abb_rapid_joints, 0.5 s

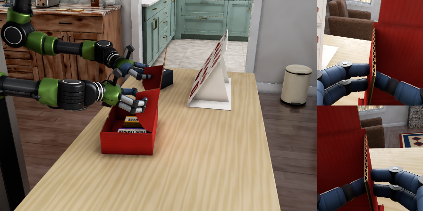R joints 1 -25 109 82 -48 16, 492 -124 188, 94 13 -30, 11 -99 -7, 0, tips 0 -8 128, 12 8 129, -12 9 130. L joints -1 -25 109 78 -48 18, 494 119 187, 94 -13 -32, -12 -99 4, 0, tips 0 8 129, 12 -8 129, -12 -8 130. Torso joints 719. Base. Camera 573 -1066 600, -4 91 -41, 100 5 0
T_ROB_R: MoveAbsJ [0.5,-25.3,108.8,81.5,-48.4,15.6], vmax, fine, tool0;
T_ROB_R: g_MoveTo 0.0;
T_ROB_R: Set_thumb [0.0,-7.6,127.9];
T_ROB_R: Set_index [11.5,8.2,128.9];
T_ROB_R: Set_middle [-11.5,9.3,130.0];
T_ROB_L: MoveAbsJ [-0.6,-24.8,109.3,78.4,-48.3,17.6], vmax, fine, tool0;
T_ROB_L: g_MoveTo 0.0;
T_ROB_L: Set_thumb [0.0,8.1,128.6];
T_ROB_L: Set_index [11.5,-7.9,128.6];
T_ROB_L: Set_middle [-11.5,-8.3,130.4];
Set_torso [719.3];
Set_base [0.0,0.0,0.0];

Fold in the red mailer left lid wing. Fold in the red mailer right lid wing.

T_ROB_R: MoveAbsJ [-3.8,-29.4,111.8,79.7,-43.6,24.0], vmax, fine, tool0;
T_ROB_R: Set_thumb [0.0,-5.7,126.9];
T_ROB_R: Set_index [11.5,4.9,127.9];
T_ROB_R: Set_middle [-11.5,4.3,127.0];
T_ROB_L: MoveAbsJ [-4.1,-28.9,111.5,79.3,-44.3,24.3], vmax, fine, tool0;
T_ROB_L: Set_thumb [0.0,4.3,126.8];
T_ROB_L: Set_index [11.5,-4.0,127.7];
T_ROB_L: Set_middle [-11.5,-2.6,127.1];
Set_base [-0.1,0.1,0.0];
